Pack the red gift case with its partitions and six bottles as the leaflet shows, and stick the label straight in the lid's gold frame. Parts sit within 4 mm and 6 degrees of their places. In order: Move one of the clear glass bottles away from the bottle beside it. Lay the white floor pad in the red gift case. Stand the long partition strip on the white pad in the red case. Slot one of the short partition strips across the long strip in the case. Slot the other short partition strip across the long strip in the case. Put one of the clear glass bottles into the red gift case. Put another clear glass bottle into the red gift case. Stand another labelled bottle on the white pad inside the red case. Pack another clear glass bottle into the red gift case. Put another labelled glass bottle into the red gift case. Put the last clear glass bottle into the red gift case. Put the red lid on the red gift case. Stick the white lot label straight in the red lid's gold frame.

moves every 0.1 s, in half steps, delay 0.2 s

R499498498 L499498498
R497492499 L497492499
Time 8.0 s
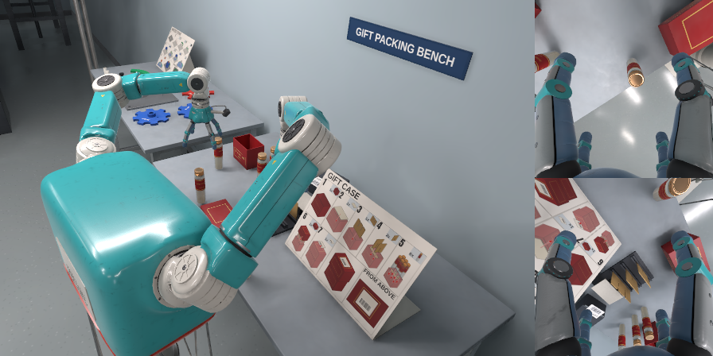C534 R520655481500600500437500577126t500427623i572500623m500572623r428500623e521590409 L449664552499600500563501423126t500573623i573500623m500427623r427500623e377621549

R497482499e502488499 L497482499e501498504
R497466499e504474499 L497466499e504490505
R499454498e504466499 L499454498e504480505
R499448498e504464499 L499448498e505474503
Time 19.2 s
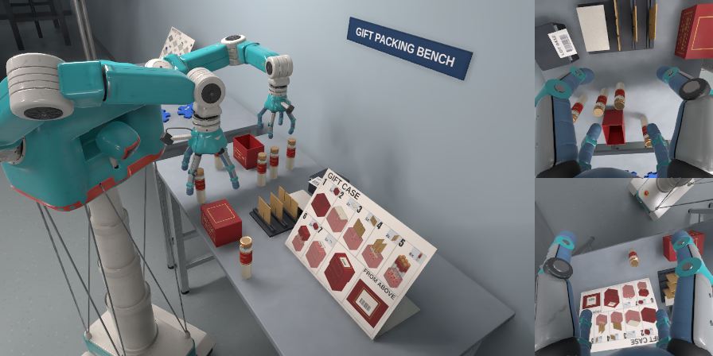C534 R469626436500600500550500587126t500427623i572500623m500572623r428500623e403564407 L513654550500600500470500404089t500554624i549500624m500452624r452500624e471600611

R499498504 L505566593499474498500t500491500i488500500m500512500r512500500
L506568590500476500500t500491500i495500500m500505500r505500500
L507566586500476500500t500491500i494500500m500506500r506500500
L506562582500476500500t500492499i498500499m500502499r502500499
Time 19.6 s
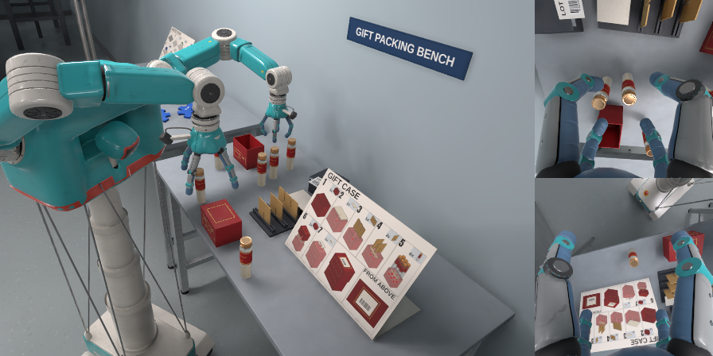C534 R469626436501600500550500587126t500427623i572500623m500572623r428500623e403564407 L514667568500600500487500401069t500545624i537500624m500463624r463500624e464598617

L505554574499480498500t500490498i482500495m500518495r518500495
L505544559499484498500t500496500i498500500m500502500r502500500
L503530541500488500500t500491498i488500497m500512497r512500497
L501516523t500500501i506500502m500494502r494500502
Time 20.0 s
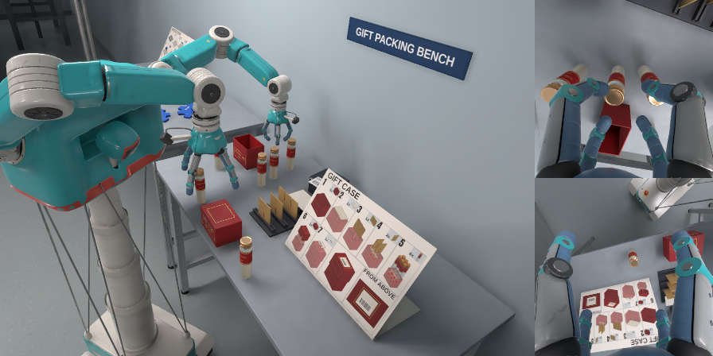C534 R469626436501600500550500587126t500427623i572500623m500572623r428500623e403564407 L516682586500600499505499400046t500533622i526500621m500474621r474500621e459598621

L499504509502498499500
R498496501 Lt500503501
hold
hold
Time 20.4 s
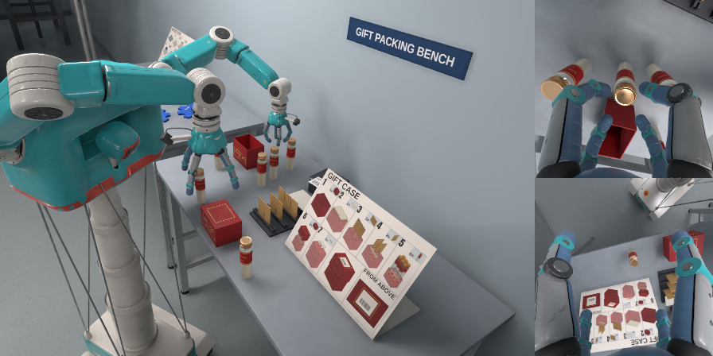C534 R469626436500600500550500587126t500427623i572500623m500572623r428500623e403564407 L516684589500600500508500400049t500532623i530500623m500470623r470500623e459598621

Lm500499500r499500500
hold
L498494501
hold
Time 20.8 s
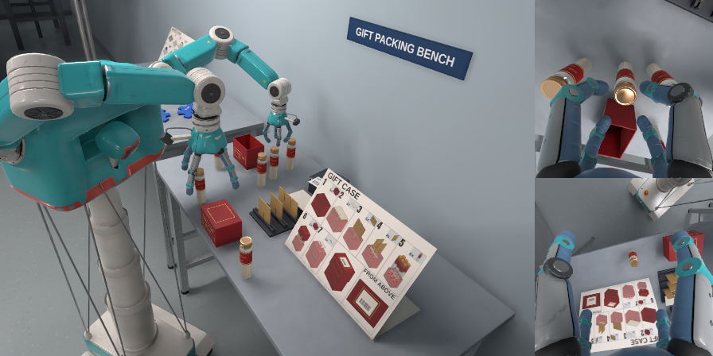C534 R469626436500600500550500587126t500427623i572500623m500572623r428500623e403564407 L516684589500600500508500400052t500533623i532500623m500468623r468500623e459598621

hold
L498500501
L494510502
L489522506
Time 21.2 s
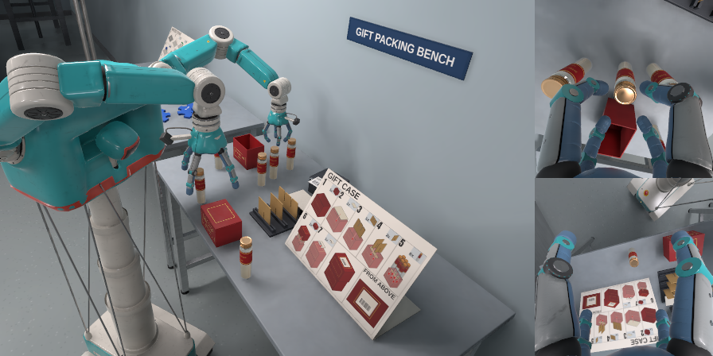C534 R469626436501600500550500587126t500427623i572500623m500572623r428500623e403564407 L516684589500600500508500400052t500533623i532500623m500467623r467500623e459598621

L489530506498500501500
L493534504
L497530503
L498524501
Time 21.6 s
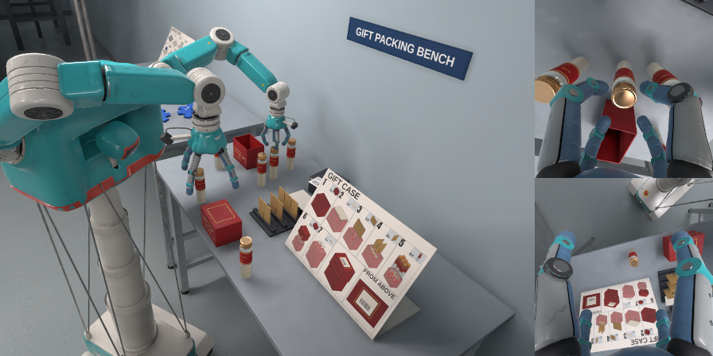C534 R469626436501600500550500587126t500427623i572500623m500572623r428500623e403564407 L514690590500600500508500400052t500533623i532500623m500467623r467500623e459600622

L500512500
L498502501
hold
Lt500496500i495500500m500505500r505500500
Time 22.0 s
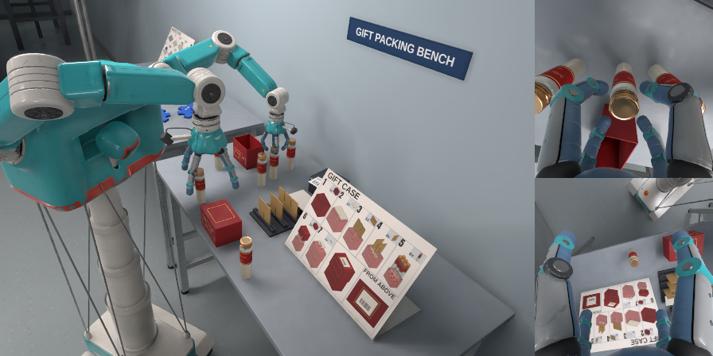C534 R469626436500600500550500587126t500427623i572500623m500572623r428500623e403564407 L514694590500600499508500400052t500533623i532500623m500467623r467500623e460602621

Lt500495500
Lt500495500i494500500m500505500r505500500
Lt500495500i494500500m500506500r506500500
Lt500495500i494500500m500506500r505500500
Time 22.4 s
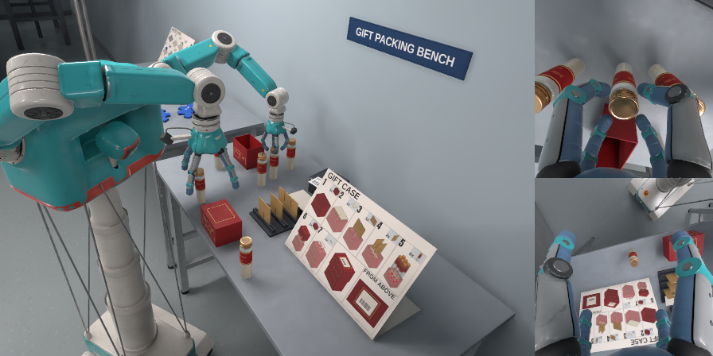C534 R469626436500600500550500587126t500427623i572500623m500572623r428500623e403564407 L514694590500600500508500400043t500528623i528500623m500472623r472500623e460602621

Lt500495500i494500500m500506500r506500500
Lt500495500i494500500m500506500r506500500
Lt500495500i499500500m500506500r506500500
Lt500498499i495500498m500505498r505500498
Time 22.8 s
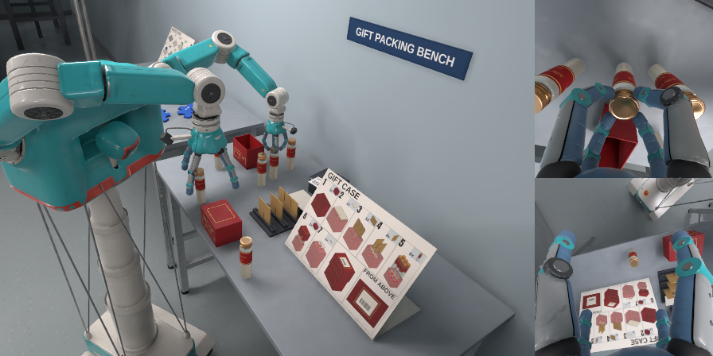C534 R469626436501600500550500587126t500427623i572500623m500572623r428500623e403564407 L514694590500600500508500400033t500523623i523500624m500477624r477500624e460602621

Lt500494497i488500495m500511495r511500495
Lt500492496i485500494m500513494r513500494
Li487500494
Lr512500495
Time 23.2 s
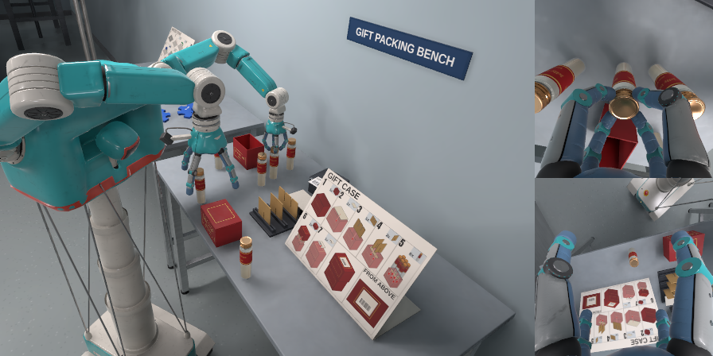C534 R469626436500600500550500587126t500427623i572500623m500572623r428500623e403564407 L514694590500600500508500400030t500522623i521500623m500479623r478500623e460602621

hold
hold
L500480500
L500460500
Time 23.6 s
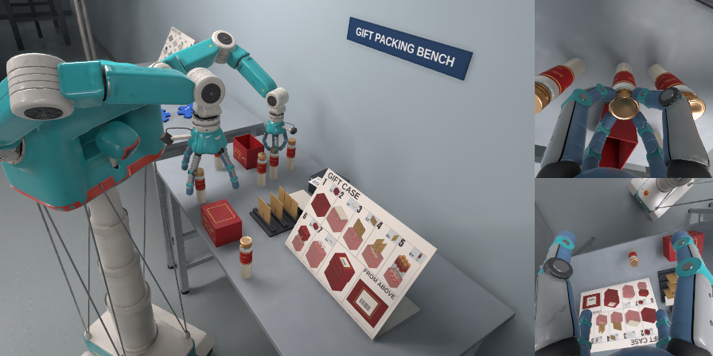C534 R469626436500600500550500587126t500427623i572500623m500572623r428500623e403564407 L514694590500600500508500400030t500522623i521500623m500479623r478500623e460602621

L498438501
L497422499
L498402501t500492497i486500494m500514494r514500494
L496390501t500490496i484500493m500515493r515500493
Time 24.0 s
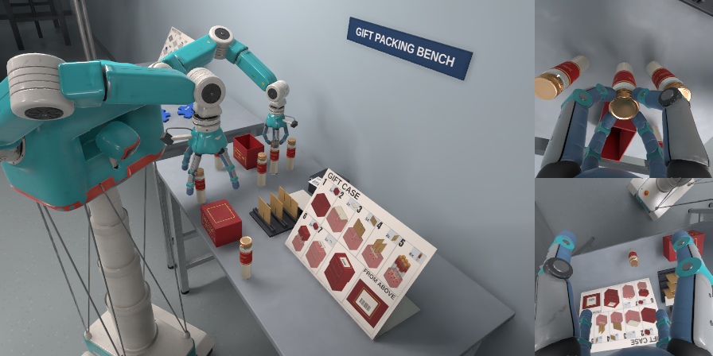C534 R469626436500600500550500587126t500427623i572500623m500572623r428500623e403564407 L514685590500600500508500400030t500522623i521500623m500479623r478500623e458598622

L491390499t500489495i483500492m500517492r517500492
L482398495
L468416493
L453432490
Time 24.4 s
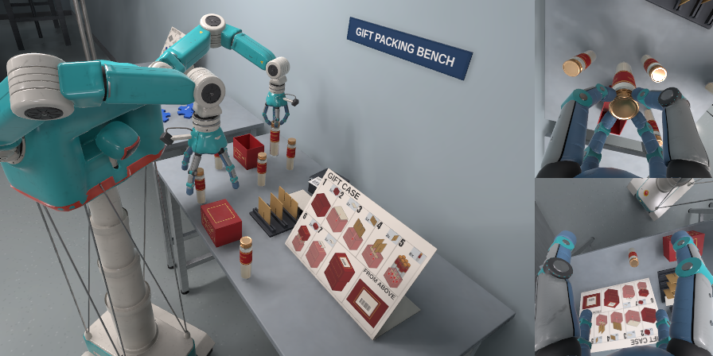C534 R469626436500600500550500587126t500427623i572500623m500572623r428500623e403564407 L513660590500600500508500400029t500521623i521500623m500479623r479500623e451585623

L434452486
L419466482
L407486480e432454497
L403502479
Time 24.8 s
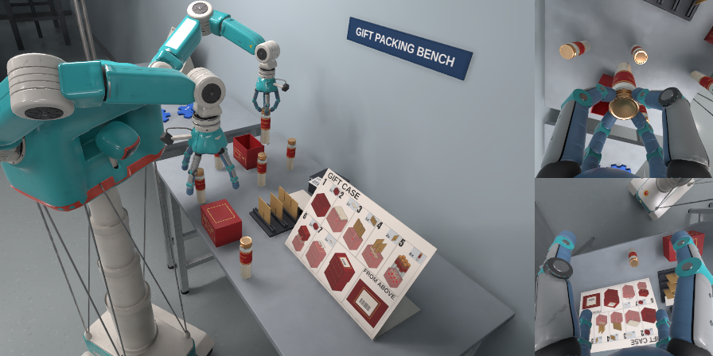C534 R469626436500600500550500587126t500427623i572500623m500572623r428500623e403564407 L499649587500600500508500400029t500521623i521500623m500479623r479500623e439574623

L412520482
L424536487
L442556490
L459572490
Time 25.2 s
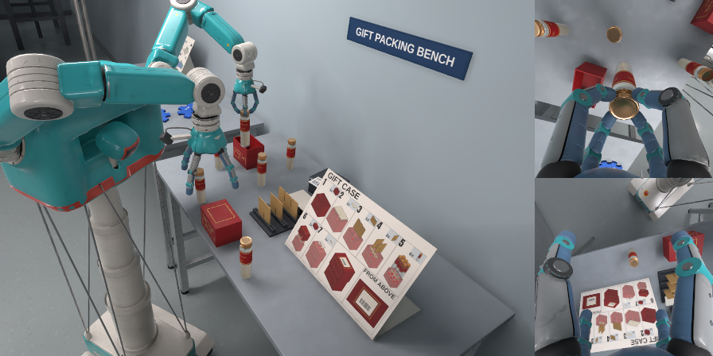C534 R469626436500600500550500587126t500427623i572500623m500572623r428500623e403564407 L480653583500600500508500400029t500521623i521500623m500479623r479500623e427567621

L477588495
L489598499
L496596501
L500586500
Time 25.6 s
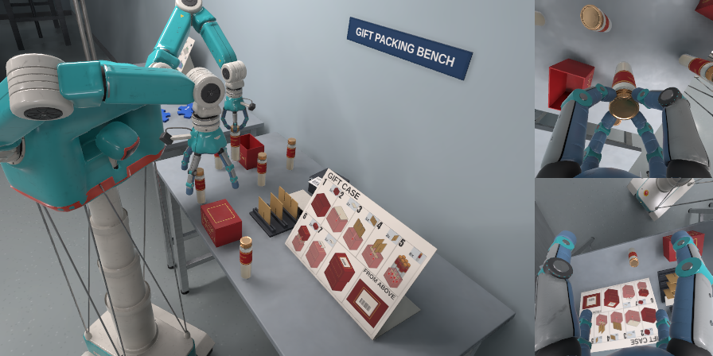C534 R469626436501600500550500587126t500427623i572500623m500572623r428500623e403564407 L474673582500600499508499400029t500521623i521500623m500479623r479500623e436571622

L500566500
L498546501
L498530501
L498522501
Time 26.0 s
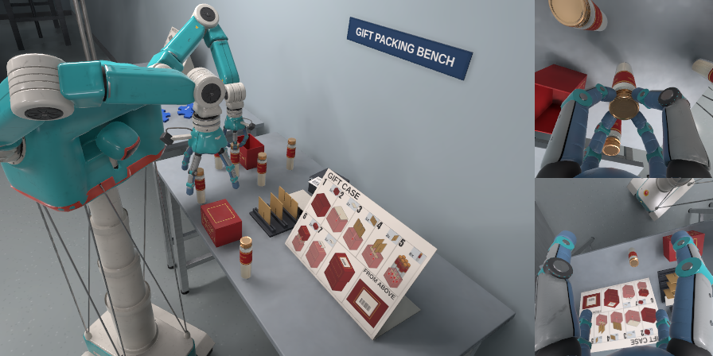C534 R469626436501600500550500587126t500427623i572500623m500572623r428500623e403564407 L474689582500600499508499400029t500521623i521500623m500479623r479500623e446581623

L498518501
L498516501
hold
hold
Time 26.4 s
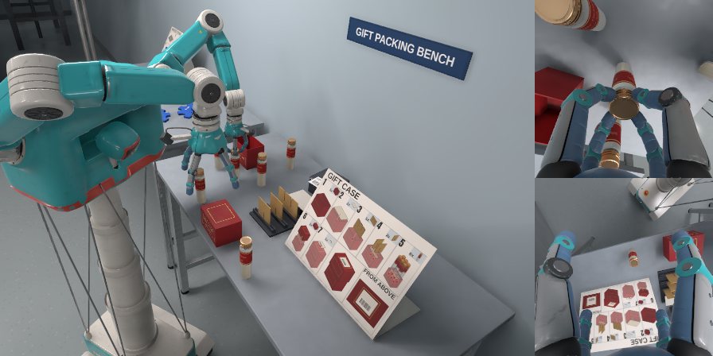C534 R469626436501600500550500587126t500427623i572500623m500572623r428500623e403564407 L474694582500600499508499400029t500521623i521500623m500479623r479500623e448586624

L498500501t500492497i487500495m501513495r513500495
Lt500497499i495500498m500505498r504500498
Lt500501500i501500500m500499500r499500500
Lt500502500i502500500m500498500r498500500
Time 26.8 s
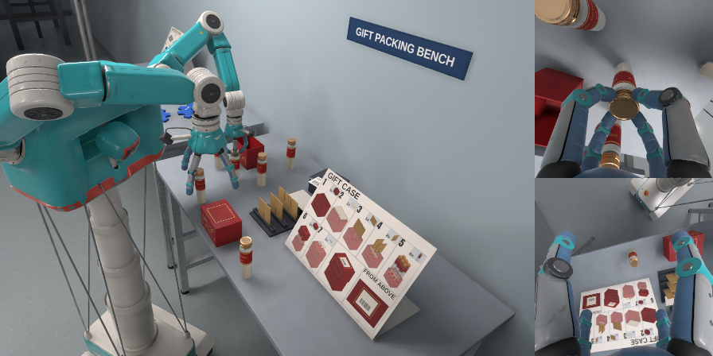C534 R469626436501600500550500587126t500427623i572500623m500572623r428500623e403564407 L474694582500600499508499400030t500522623i521500623m500479623r478500623e449586624

Lt500503500i503500500m500497500r497500500
Lt500504500i504500500m500496500r496500500
Lt500509500i509500500m500490500r491500500
Lt500507500m500492500
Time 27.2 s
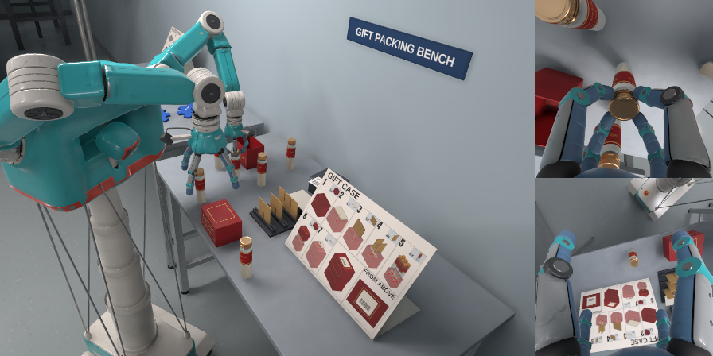C534 R469626436500600500550500587126t500427623i572500623m500572623r428500623e403564407 L474694582500600499508499400035t500525623i524500623m500476623r476500623e449586624

hold
hold
hold
hold
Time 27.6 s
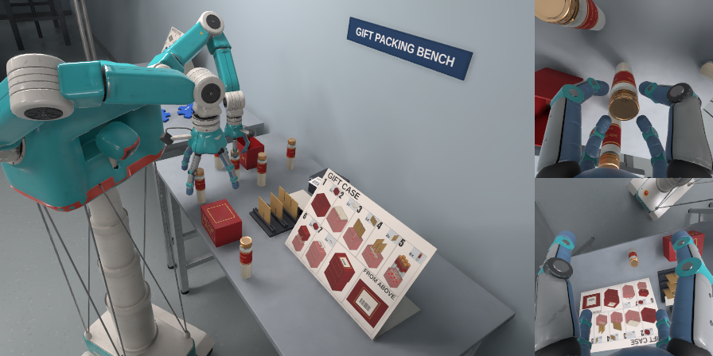C534 R469626436500600500550500587126t500427623i572500623m500572623r428500623e403564407 L474694582500600499508499400051t500532623i532500623m500468623r468500623e449586624

L500478500
L500460500i498500500m500502500r502500500
L498448501t500496499i493500498m500507498r507500498
L500442500497502499500t500499500i498500500m500501500r502500500
